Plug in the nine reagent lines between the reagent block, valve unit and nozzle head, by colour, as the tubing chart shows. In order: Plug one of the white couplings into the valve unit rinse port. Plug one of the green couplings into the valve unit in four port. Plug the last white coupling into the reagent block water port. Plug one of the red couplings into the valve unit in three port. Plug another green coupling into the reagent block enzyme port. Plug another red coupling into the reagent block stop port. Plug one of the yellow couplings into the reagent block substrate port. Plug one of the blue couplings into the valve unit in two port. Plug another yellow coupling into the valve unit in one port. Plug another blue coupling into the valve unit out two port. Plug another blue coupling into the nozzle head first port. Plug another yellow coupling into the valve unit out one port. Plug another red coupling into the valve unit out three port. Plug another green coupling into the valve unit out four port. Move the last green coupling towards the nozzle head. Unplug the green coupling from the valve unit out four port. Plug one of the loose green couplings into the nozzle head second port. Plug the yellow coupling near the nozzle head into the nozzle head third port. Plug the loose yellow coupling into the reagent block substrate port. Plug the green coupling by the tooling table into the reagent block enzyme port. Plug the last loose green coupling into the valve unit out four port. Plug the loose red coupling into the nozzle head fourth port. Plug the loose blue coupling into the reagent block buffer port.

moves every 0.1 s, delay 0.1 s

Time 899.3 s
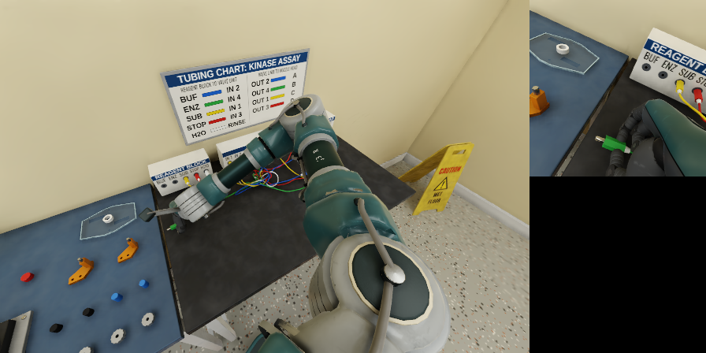C546 R431643332476595478448507585001t517535605i519558606m506545562r490543555l478542551e524558348 E451546

R495500494
R495500494
R495499495t502509496
R495499495t502511495i502490495
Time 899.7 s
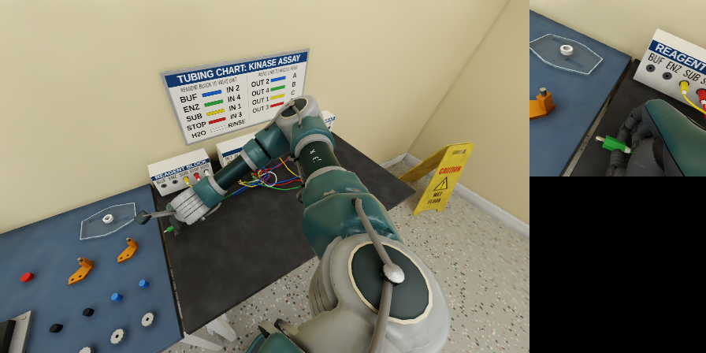C546 R429643330476595478448507585001t517535605i519558606m506545562r490543555l478542551e522559348 E451546

R496499495t503513493i503488493
R496499494t503515492i503486492
R495499494t503517490i503484490
R495500494t503518489i504483489
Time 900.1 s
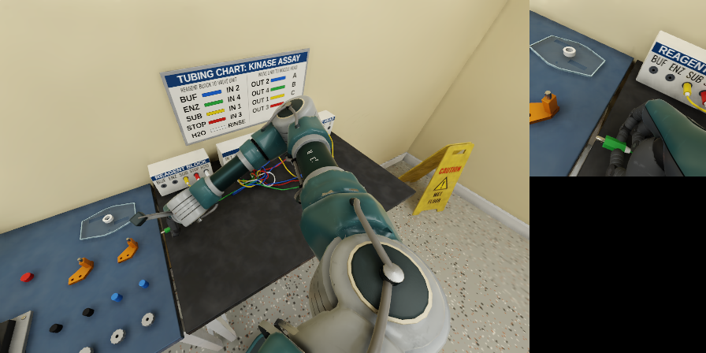C546 R428643329476595479448506585001t518536605i519557606m506545562r490543555l478542551e519559347 E451546

R495500494
R495500493t503519489i503482489
R495499493i504482489
R494499493
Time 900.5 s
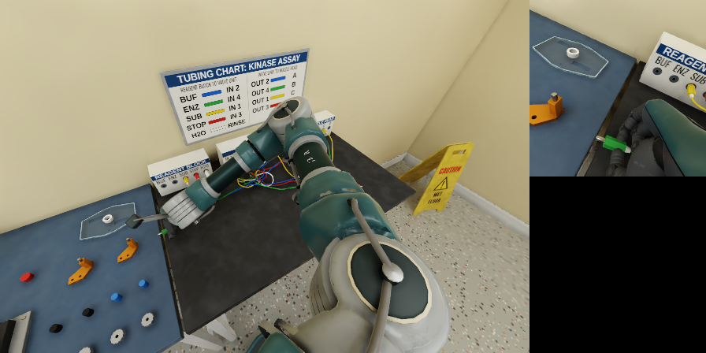C546 R426643327476595479448507585000t517536605i519557606m506545562r490543555l478542551e517560347 E451546

R501500499
hold
R502499499
hold
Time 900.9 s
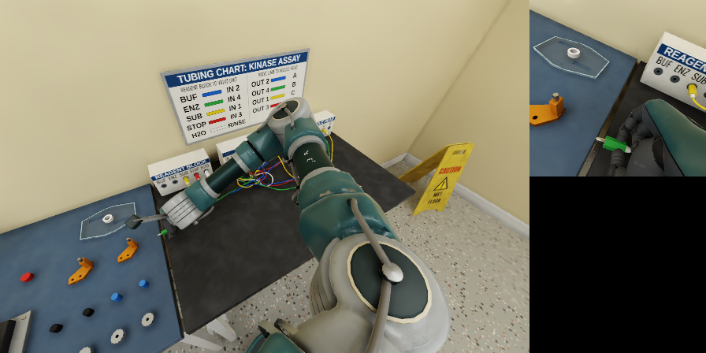C546 R426643328476595478448506585000t517536605i519557606m506545562r490543555l478542551e518560347 E451546

hold
hold
R498499497
R497499495
hold
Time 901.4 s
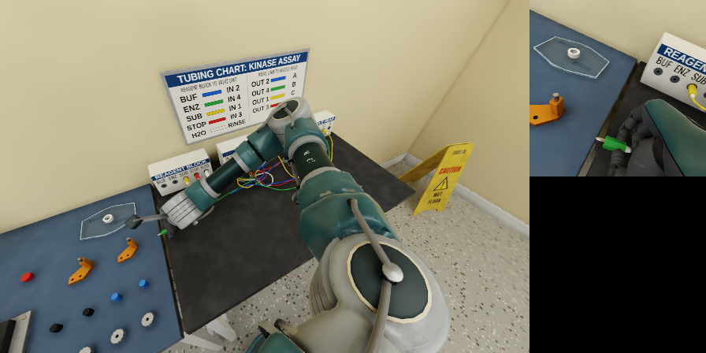C546 R426643327476595479448506585000t517536605i519557606m506545562r490543555l478542551e517560347 E451546

hold
hold
R497500495
R496500494
R496499495
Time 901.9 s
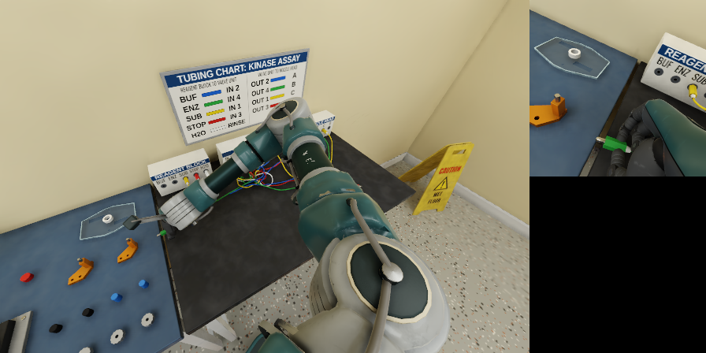C546 R425643327476595479449507586000t516536605i519557606m506545562r490543555l478542551e516560347 E451546

hold
hold
hold
R497499495
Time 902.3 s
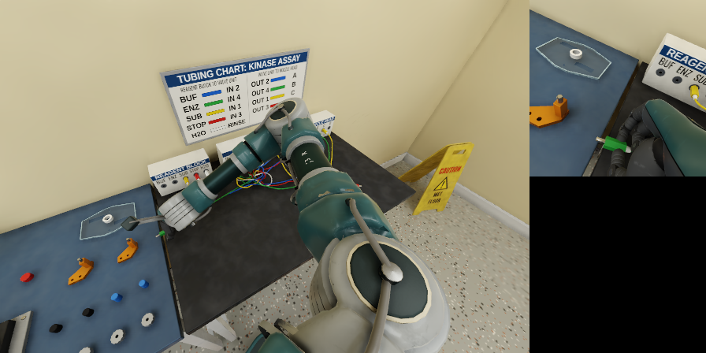C546 R425643327476595479449506586000t516536605i519557606m506545562r490543555l478542551e516560347 E451546

R496499494t505519489
hold
hold
R498500496
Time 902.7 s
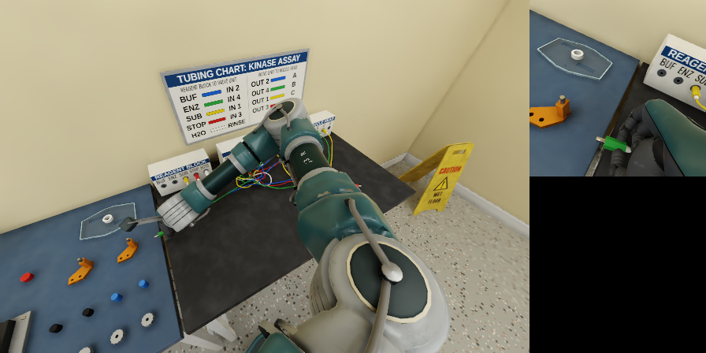C546 R424643326476595479449506586000t517536605i519557606m506545562r490543555l478542551e515560347 E451546

hold
hold
R498499496
R496499494
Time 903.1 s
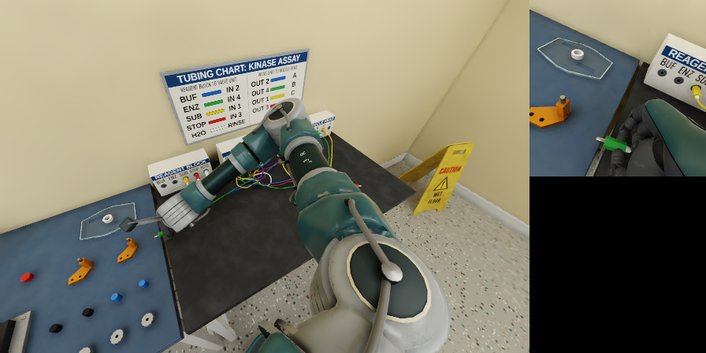C546 R424643326476595479449506586000t517536605i519557606m506545562r490543555l478542551e515560347 E451546

hold
hold
hold
R497499495
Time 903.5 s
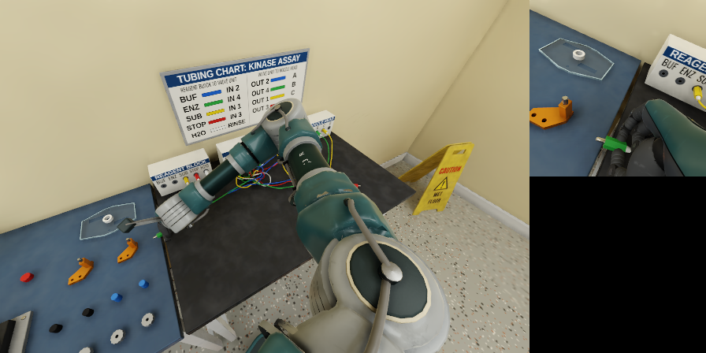C546 R423643325476595479449506586000t517536605i519557606m506545562r490543555l478542551e515560347 E451546

R496499494
R496500494
hold
R498499496
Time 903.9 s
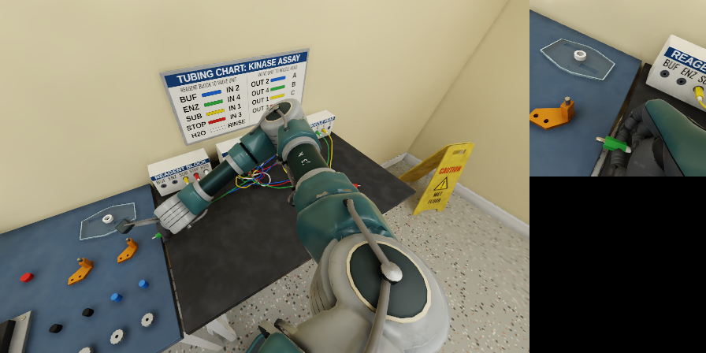C546 R422643325476595479449507586000t517536605i519557606m506545562r490543555l478542551e513561346 E451546

hold
hold
R497499495
R496499494
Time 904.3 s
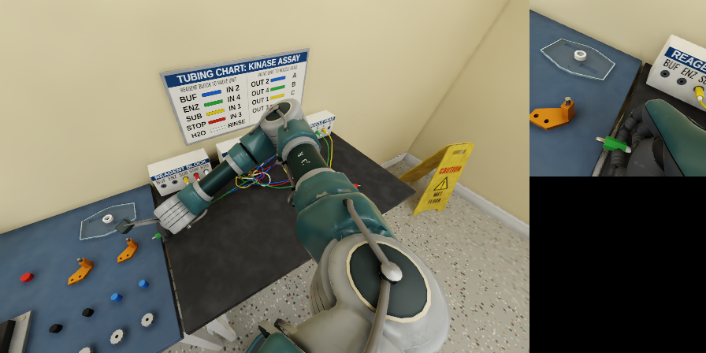C546 R422643325476595479449506586000t517536605i519557606m506545562r490543555l478542551e513560346 E451546

R496499494
hold
hold
hold
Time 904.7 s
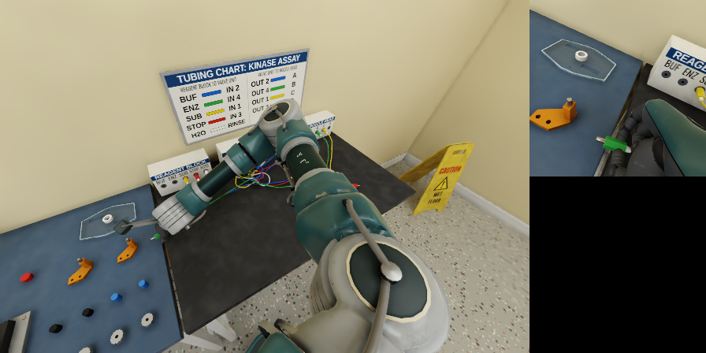C546 R422643324476595479449506586000t516536605i519557606m506545562r490543555l478542551e513561346 E451546

hold
hold
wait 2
Rt506519489
hold
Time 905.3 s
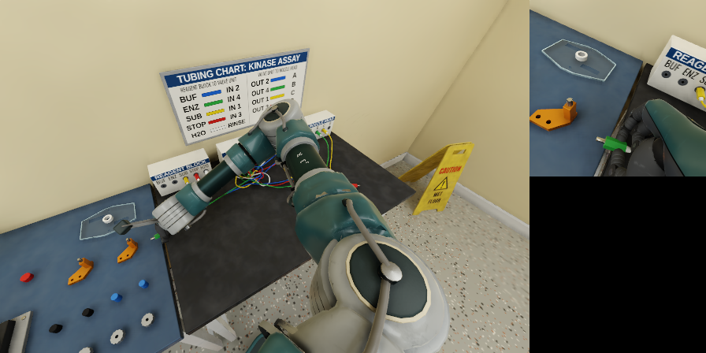C546 R422643324476595479449506586000t517536605i519557606m506545562r490543555l478542551e513561346 E451546

hold
hold
hold
hold
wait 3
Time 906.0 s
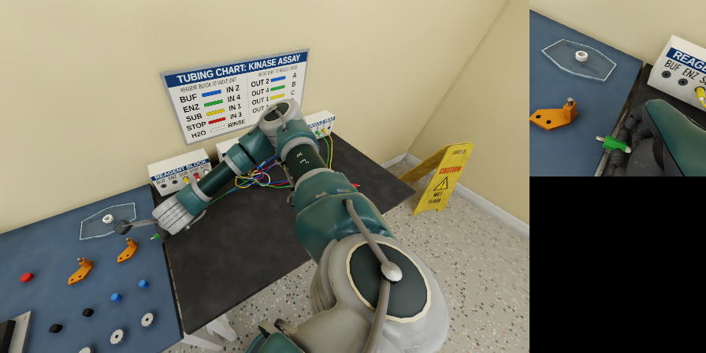C546 R422643324476595479449506586000t517536605i519557606m506545562r490543555l478542551e513561346 E451546

hold
hold
hold
hold
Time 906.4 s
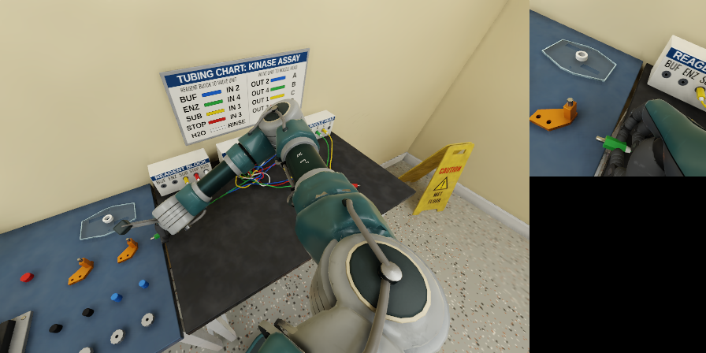C546 R422643324476595479449506586000t517536605i519557606m506545562r490543555l478542551e513561346 E451546

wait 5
R498500496
hold
hold
hold
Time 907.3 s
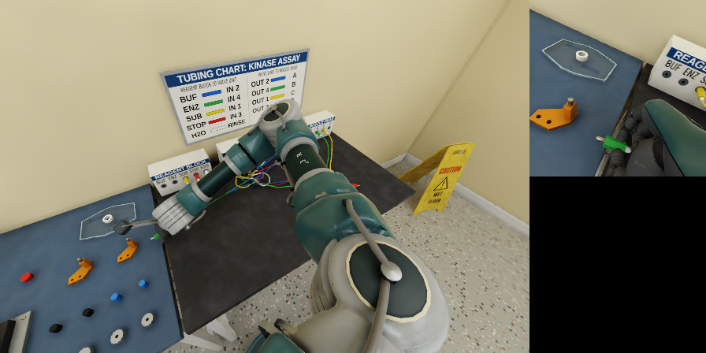C546 R422643324476595479449506586000t518536605i519557606m506545562r490543555l478542551e513561346 E451546

hold
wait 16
R503497503500497500500
R508494511500494501500
R512492516499492502500
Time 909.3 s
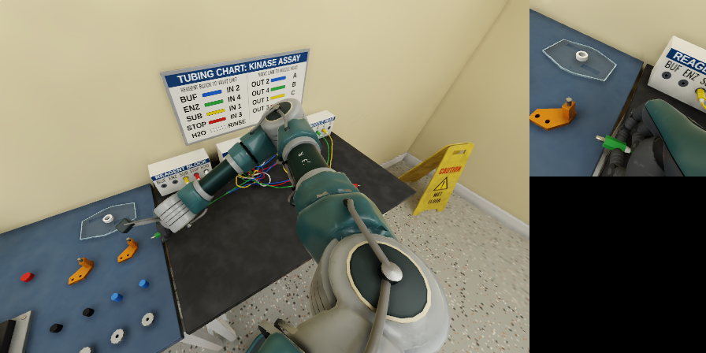C546 R423642327477595477445506583000t519536605i519557606m506545562r490543555l478542551e517559347 E451546

R514491517498492502500t504518491i504483489
R514482518497494503500t503513494i503487492l500501499
R514472516496496505500t502508497i502491495m500500499
R513463514495499507500t501508497e537481498
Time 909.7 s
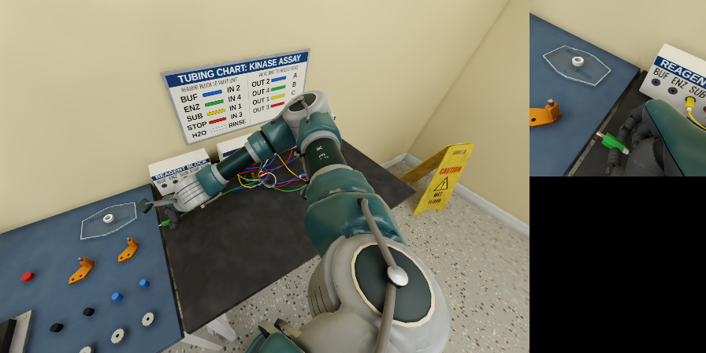C546 R429635334474592471437507578001t521535606i519557607m506545562r490543555l478543550e530555348 E451546

R512459512494500508500
R511457511493500509500t500509496m500500501l500499501
R512458512492501509500
R514459513492501509500
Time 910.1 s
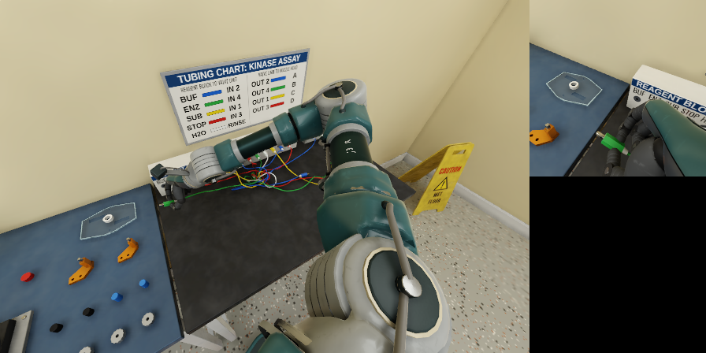C546 R433617340462585462437507577001t521535607i519557607m506545562r490543555l478542551e546549345 E451546

R516460514493501509500
R516461514493501509500
R516461515493500509500
R516463515493500509500
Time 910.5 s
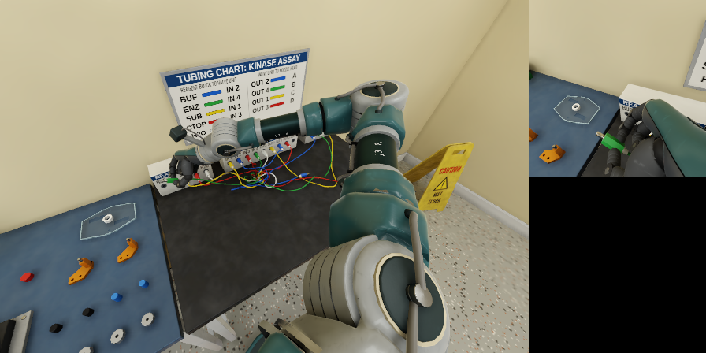C546 R440600346451574454437506577001t521535607i519557607m506545562r490543555l478542551e560548341 E451546

R517466515493501508500
R517470515493501507500
R517472515494500507500
R517473515494500508500
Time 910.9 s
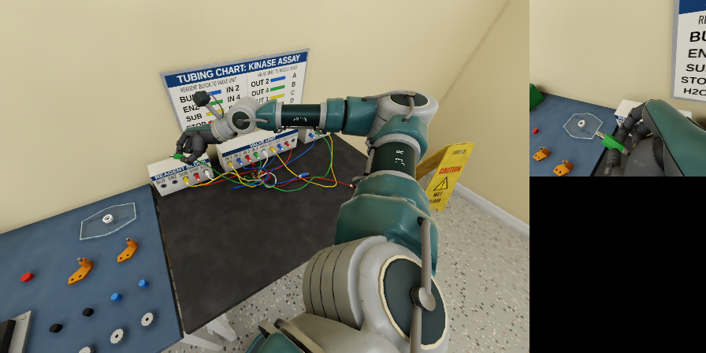C546 R447586353443564448437507577001t521535607i519557607m506545562r490543555l478542551e569551336 E451546

R517473514494501508500
R515476512495501506500
R512480509496500505500t499510495r500500501l501500500
R507489505
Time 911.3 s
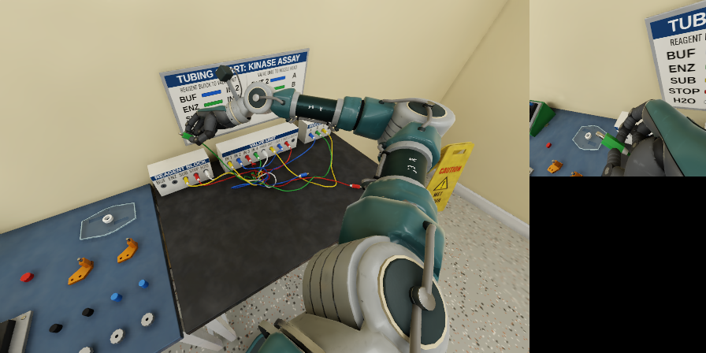C546 R453576359437553444437506578001t520535607i519557607m506545562r490543555l478542551e574554333 E451546

R502496501499500501500
hold
hold
hold
hold
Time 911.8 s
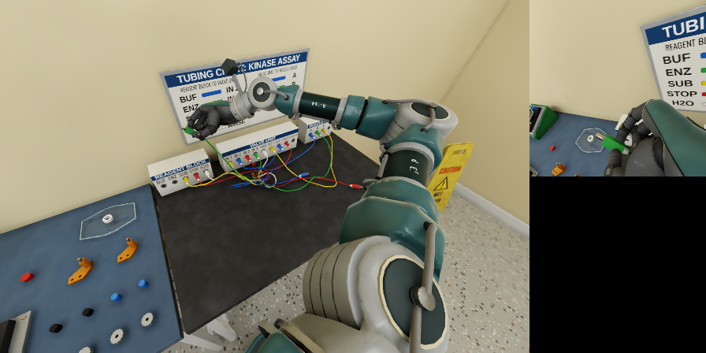C546 R453575360436552444437507577001t519535607i519557607m506545562r490543556l478542551e575554333 E451546

R500499497
hold
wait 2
R499498498
R498497496
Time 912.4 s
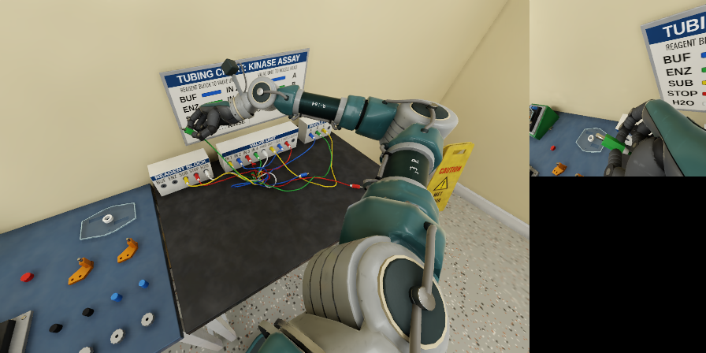C546 R453575359436552444437507577001t519535607i519557607m506545562r490543556l478542551e575554333 E451546

R497495495
R496495495
R496495496
R497495496
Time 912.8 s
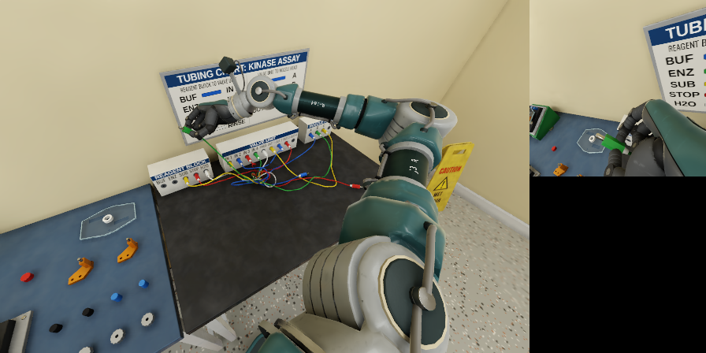C546 R452573358436552444437507577001t519535607i519557607m506545562r490543556l478542551e574553333 E451546

R497494495
R497495495
R497495495
R497495495t500511494
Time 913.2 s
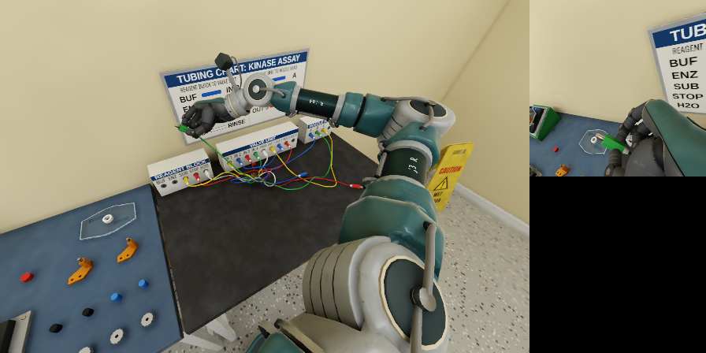C546 R451572357436552444437507577001t519535607i519557607m506545562r490543556l478542551e573553334 E451546

R496495495t501513493i502489494
R496495496t501515491i502487492
R497495496t502517490i501485491
R497495495t503518489i499483489
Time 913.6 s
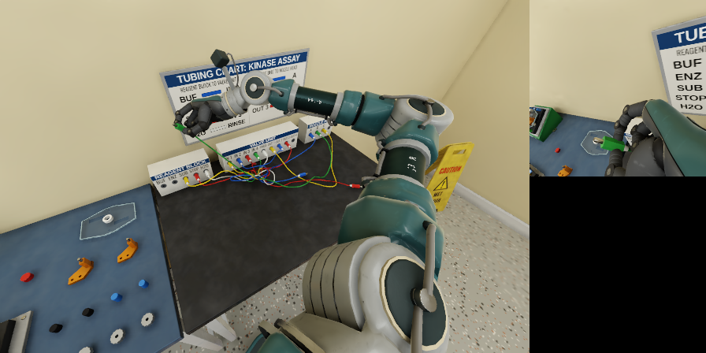C546 R449570356436552444437507577001t518536606i522557607m506545562r490543556l478542551e572552334 E451546

R497495495t504520488i503482488
R497495495
R497495496
R496494495
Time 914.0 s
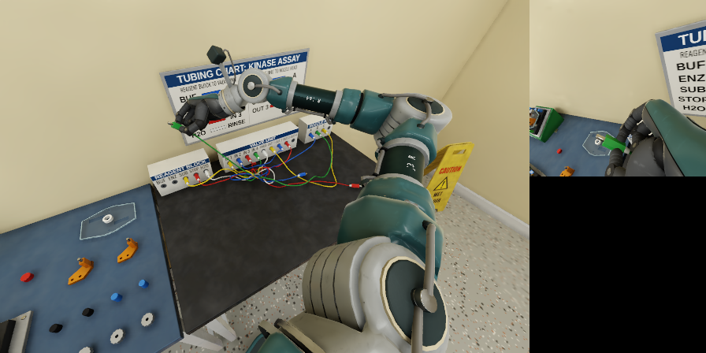C546 R448568355436552444437507577000t518536606i519557606m506545562r490543556l478542551e571551335 E451546

R496494495
R497495495
R497495496
R497495496
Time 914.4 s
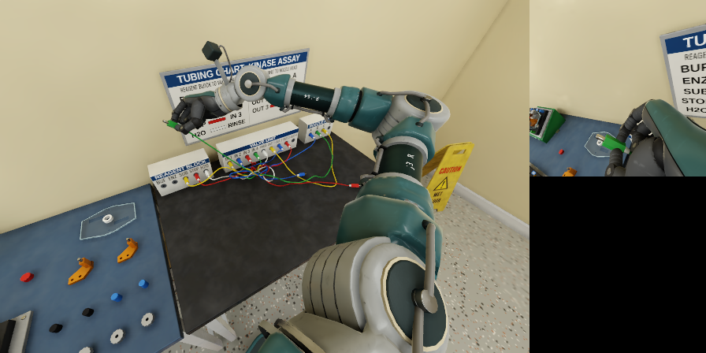C546 R447566354436552444437507577000t518536606i519557606m506545562r490543556l478542551e570551335 E451546

R497495496e498495500
R497495495
R496494495
R496495495
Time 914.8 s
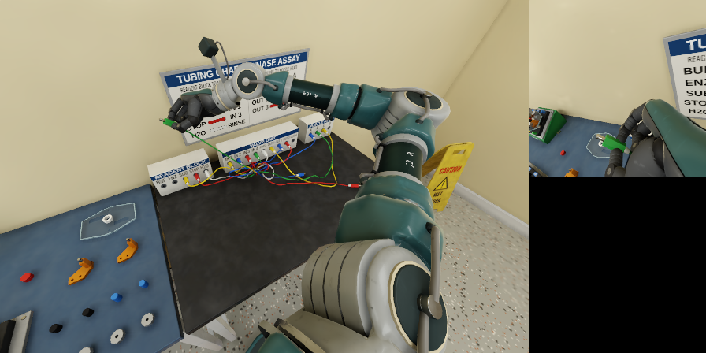C546 R445564353436552444437507577000t518536606i519557606m506545562r490543556l478542551e569549336 E451546

R497495495
R497495495
R497495495
R497495495
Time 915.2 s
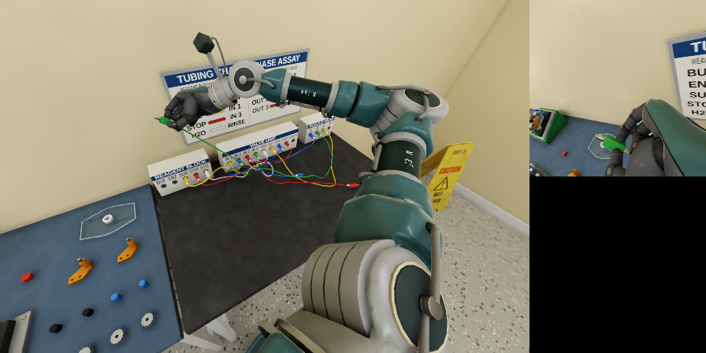C546 R444563352436552444437507577000t518536606i519557606m506545562r490543556l478542551e569548336 E451546

R496495495
R496495495
R496494495
R497494495
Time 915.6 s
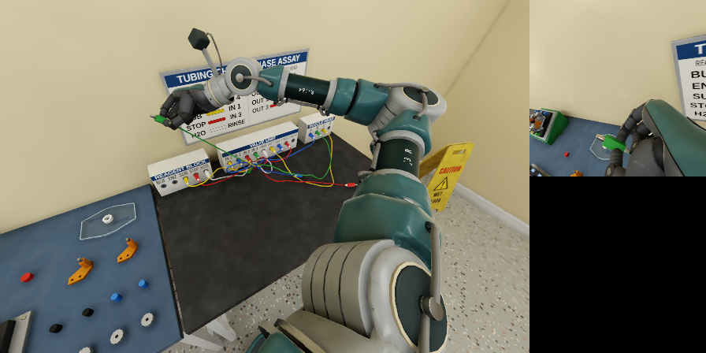C546 R442561351436552444437507577000t518536606i519557606m506545562r490543556l478542551e567547337 E451546

R497494495
R497495495
R497496495
R498497496
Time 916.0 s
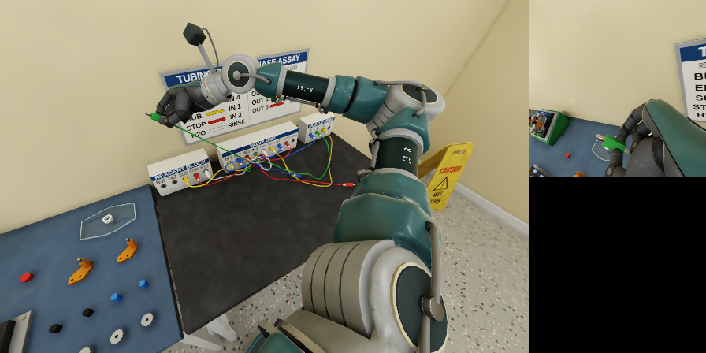C546 R441559350436552444437507577000t518536606i519557606m506545562r490543556l478542551e567547337 E451546

hold
hold
hold
hold
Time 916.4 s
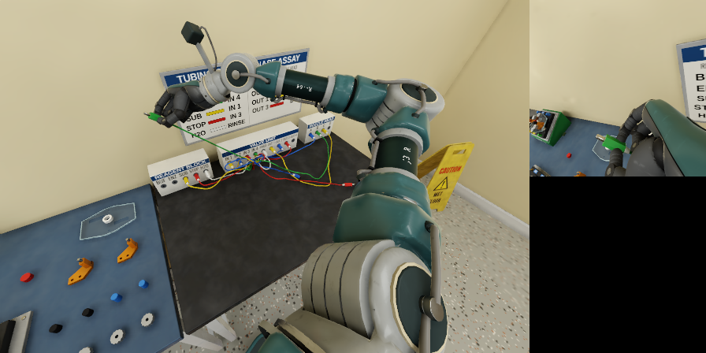C546 R441559349436552444437507577000t518536606i519557606m506545562r490543556l478542551e566546337 E451546

hold
hold
R498497497
R497496496
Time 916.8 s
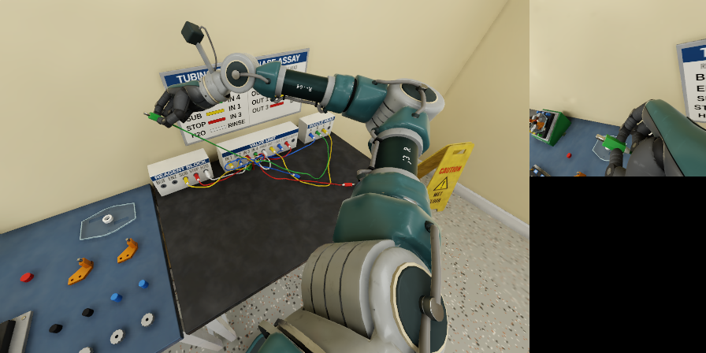C546 R441559349436552443437507577000t518536606i519557606m506545562r490543556l478542551e566546337 E451546

hold
hold
hold
R499497496
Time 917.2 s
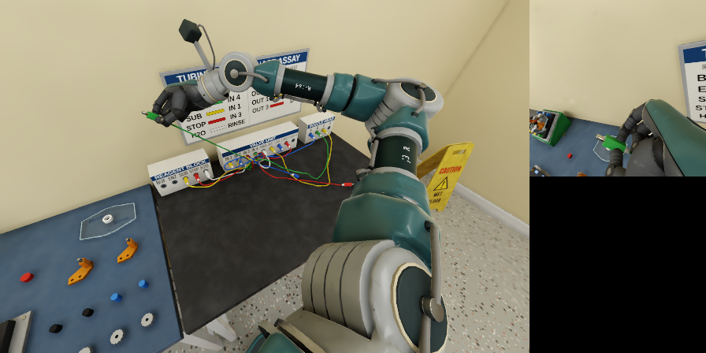C546 R440558349436552443437507577000t518536606i519557606m506545562r490543556l478542551e566546337 E451546

R498496496
hold
R498498497
hold
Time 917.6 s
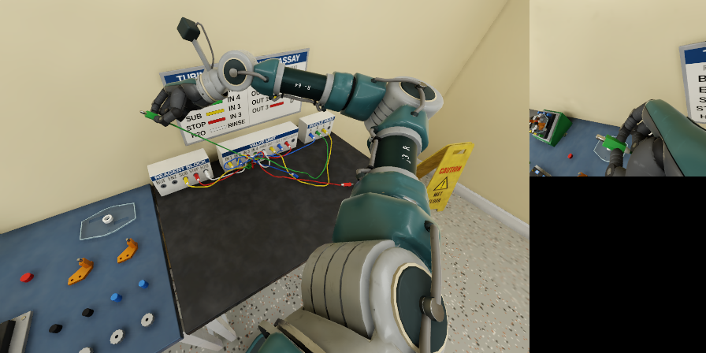C546 R440558348436552444437507577000t518536606i519557606m506545562r490543556l478542551e566546337 E451546

hold
hold
R499497496
R498496496
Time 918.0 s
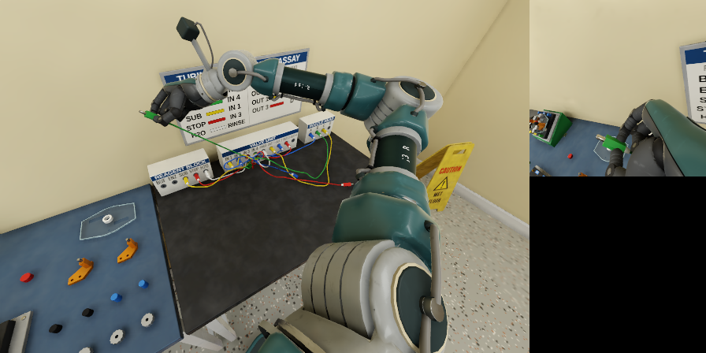C546 R440558348436552444437507577000t518536606i519557606m506545562r490543556l478542551e565545337 E451546

hold
hold
Rt503520487i504482489
hold
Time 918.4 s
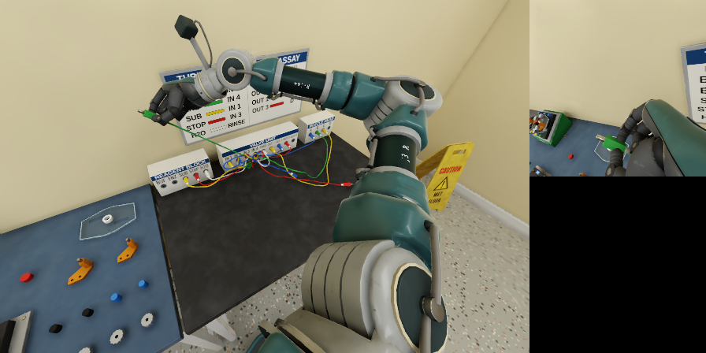C546 R439557348436552444437507577000t518536606i519557606m506545562r490543556l478542551e565545337 E451546

hold
R498498496
R497497496
R497496496
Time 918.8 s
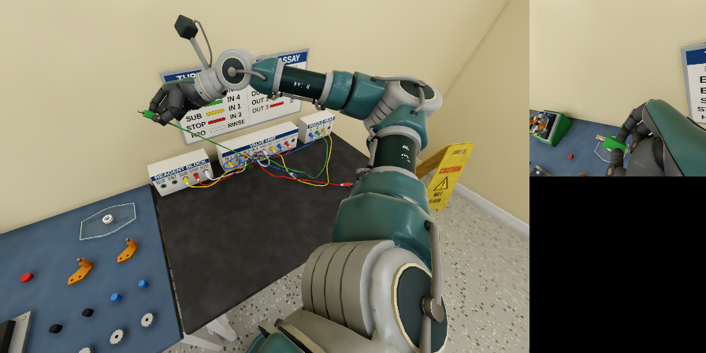C546 R439557348436552443437507577000t517536606i519557607m506545562r490543556l478542551e565545338 E451546

hold
hold
hold
R498497496
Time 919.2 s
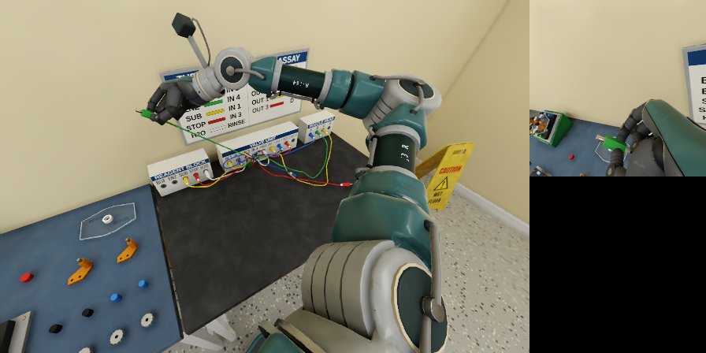C546 R439556348436552444437507577000t517536606i519557607m506545562r490543556l478542551e565545338 E451546

R498496495
R498496495
hold
hold
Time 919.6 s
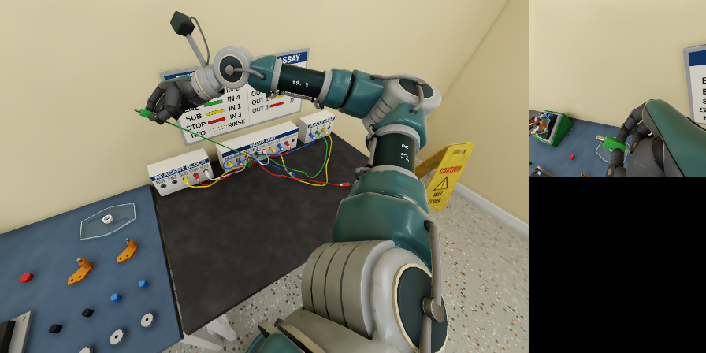C546 R438556347436552443437507577000t517536606i519557607m506545562r490543556l478542551e564544338 E451546

hold
R498497496
R497496495
hold
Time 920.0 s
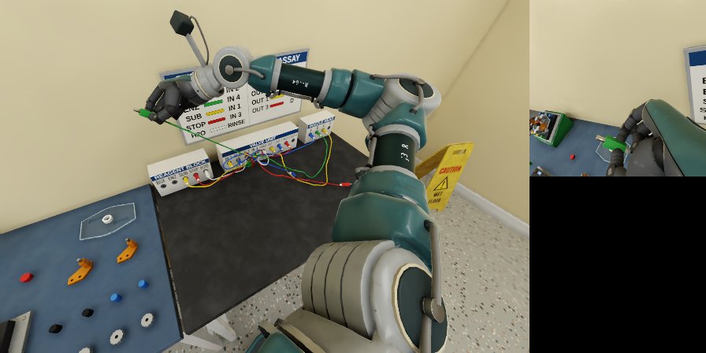C546 R438555347436552443437507577000t517536606i519557607m506545562r490543556l478542551e564544338 E451546

hold
hold
R497496496
R496495495
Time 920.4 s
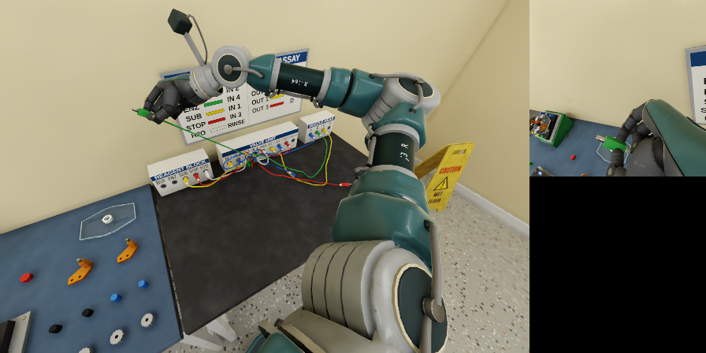C546 R438555346436552443437507577000t517536605i519557607m506545562r490543556l478542551e564544338 E451546

hold
hold
hold
R498496496
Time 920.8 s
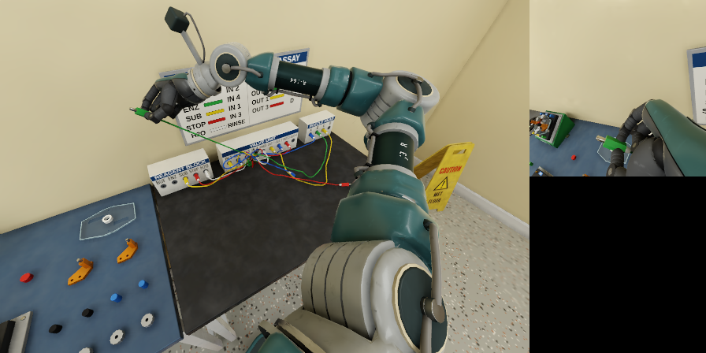C546 R437554346436552443437507577000t517536605i519557607m506545562r490543556l478542551e563544338 E451546

R497495495
hold
hold
hold
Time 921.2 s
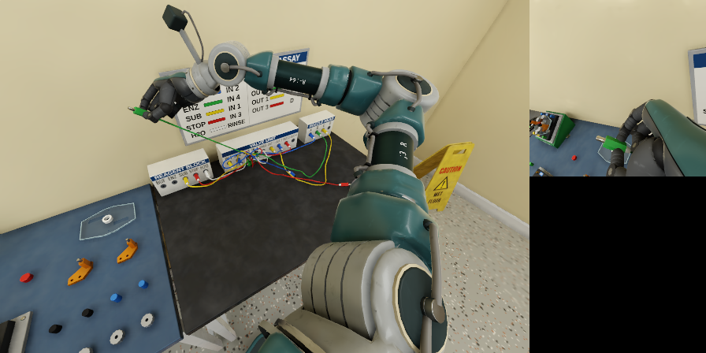C546 R437554346436552443437507578000t517536605i519557607m506545562r490543556l478542551e563543338 E451546

R498495496
R497494495
R497495495
hold
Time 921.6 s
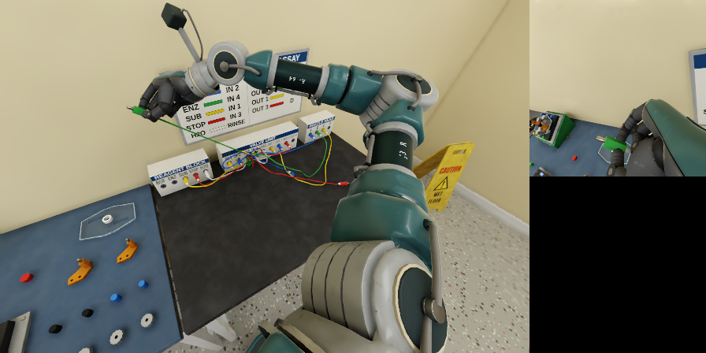C546 R436553345436552443437507578000t517536605i519557607m506545562r490543556l478542551e562543338 E451546

hold
hold
hold
hold
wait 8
